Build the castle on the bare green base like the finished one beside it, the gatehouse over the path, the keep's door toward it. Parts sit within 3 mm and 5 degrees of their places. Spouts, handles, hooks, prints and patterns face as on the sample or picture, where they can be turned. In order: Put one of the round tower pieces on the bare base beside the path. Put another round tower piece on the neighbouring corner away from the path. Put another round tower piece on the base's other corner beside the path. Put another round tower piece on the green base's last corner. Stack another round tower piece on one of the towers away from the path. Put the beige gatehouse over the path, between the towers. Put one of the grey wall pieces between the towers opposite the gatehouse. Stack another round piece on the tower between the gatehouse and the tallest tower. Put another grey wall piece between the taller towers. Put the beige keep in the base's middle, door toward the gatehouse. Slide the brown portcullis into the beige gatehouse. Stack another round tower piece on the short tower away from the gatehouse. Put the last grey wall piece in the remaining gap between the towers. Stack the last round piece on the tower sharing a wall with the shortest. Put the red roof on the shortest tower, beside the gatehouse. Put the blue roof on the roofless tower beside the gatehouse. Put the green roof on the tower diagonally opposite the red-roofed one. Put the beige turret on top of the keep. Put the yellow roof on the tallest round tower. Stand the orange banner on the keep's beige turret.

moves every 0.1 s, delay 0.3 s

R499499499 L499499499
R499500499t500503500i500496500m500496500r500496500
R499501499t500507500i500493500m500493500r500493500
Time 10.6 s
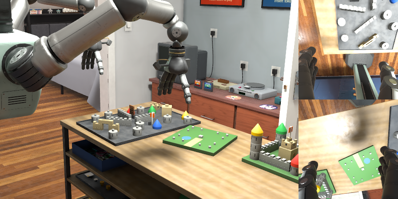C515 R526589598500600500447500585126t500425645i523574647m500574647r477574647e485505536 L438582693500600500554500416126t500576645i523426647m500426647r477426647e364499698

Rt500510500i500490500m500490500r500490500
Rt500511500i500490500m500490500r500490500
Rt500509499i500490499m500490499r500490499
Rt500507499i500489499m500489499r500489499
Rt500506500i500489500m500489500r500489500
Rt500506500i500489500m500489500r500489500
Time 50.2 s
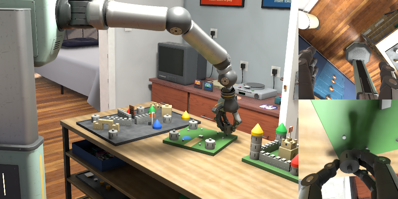C515 R588637646512597520430493571034t500476645i523515646m500527647r477514647e525521601 L330546735500600500599500489126t500576645i523426647m500426647r477426647e279462681

R498499501499500500500
R498500502497500500500
R498501502497501499500
R498502500498501499500
R498503499
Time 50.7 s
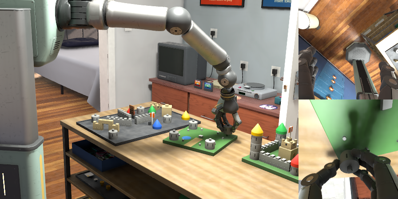C515 R588637646512597520430494571034t500476645i523515646m500527647r477514647e525521601 L330545735500600500599500489126t500576645i523426647m500426647r477426647e279462681

R499503499
R499505499
R499506499t500517494i500491497
R499506499
R499506499t500520493i500490496m500485496r500489495
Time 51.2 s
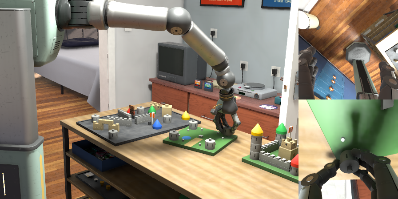C515 R588639647512598516431497572034t500476645i523515646m500527647r477514647e526522604 L330546735500600500599500489126t500576645i523426647m500426647r477426647e279462681

Rt500522492i500488496m500483496r500488495
Rt500525490i500487495m500482495r500487494
Rr500487495
Rm500483495
Rt500519493i500490496m500487496r500491496
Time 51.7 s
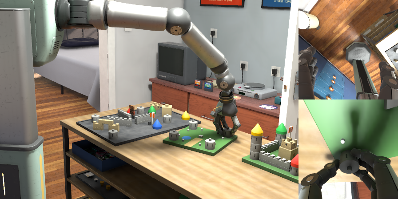C515 R588641647513598517431497572033t500476645i523515646m500527647r477513646e526522606 L330546735500600500599500489126t500576645i523426647m500426647r477426647e280462681

R499501499t500507498i500497499m500495499r500497499
R499500499t500499500i500501500m500500501r500501500
Rm500501500
R499499499t500499500i500501500r500501500
R498498499i500502500m500501500
R498497499t500497500i500504500m500503500r500503500
R498492499t500493500i500511501m500506500r500509500
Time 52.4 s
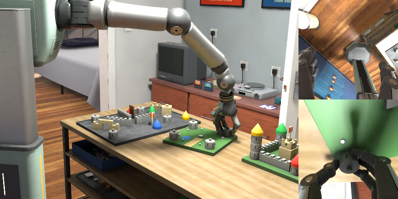C515 R588641647512598516431497572037t500474645i523515646m500528647r477515646e526522606 L330546735500600500599500489126t500576645i523426647m500426647r477426647e280462681

R498486499t500489499i500517500m500509499r500518499
R496479501t500491500i500515501m500508500r500518500
R492475505500499501500t500495500m500504500r500512500e499493488
R483476513499497501500t500499500i500504500m500501500r500505500e500491492
R473480520497496501500m500498500r500501500e499495496
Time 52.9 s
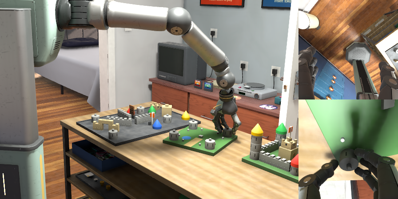C515 R587639647512598516430497572048t500468645i523525647m500534647r477523646e526521603 L330546735500600500599500489126t500576645i523426647m500426647r477426647e279462681

R465485528497495502500
R460491532497494502500m500497500
R458497532497494502500m500497500
R458499533497494503500
R458500533496494503500
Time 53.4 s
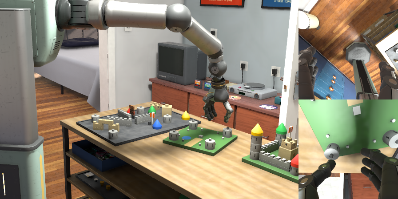C515 R577628656510598514426497568055t500464645i523534647m500537647r477534646e525518598 L330545735500600500599500489126t500576645i523426647m500426647r477426647e279462681

R458500532496494502500
R458500532497494502500
R457500533497494502500
R458500533497494502500
R459500531496495502500
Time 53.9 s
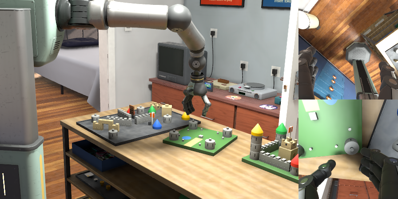C515 R555627674504600508419499559053t500464645i523534647m500534647r477534646e526519608 L330546735500600500599500489126t500576645i523426647m500426647r477426647e279462681

R462502528497495501500
R466504526497495501500e494503535
R474507520498496501500e494502531
R481508514499497501500
R488508507
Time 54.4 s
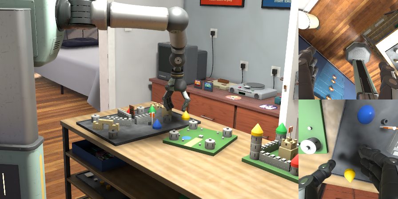C515 R533628692501600503413499550052t500464645i523534647m500534647r477534646e525522625 L330546735500600500599500489126t500576645i523426647m500426647r477426647e279462681

R495506502500500500500
R498503500
R499501499
hold
hold
